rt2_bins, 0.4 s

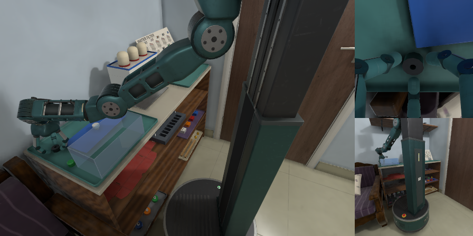R 685 7 807, 10 0 -100, -52 85 -5, 40, tips 0 -29 153, 25 14 152, -25 14 152. Base. Camera 127 516 1362, 6 -79 -61, -100 -6 -2

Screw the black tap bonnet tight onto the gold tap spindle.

0 128 128 125 128 128 128 196 128 132 129 125 126 128 131 125 129 128 128 128
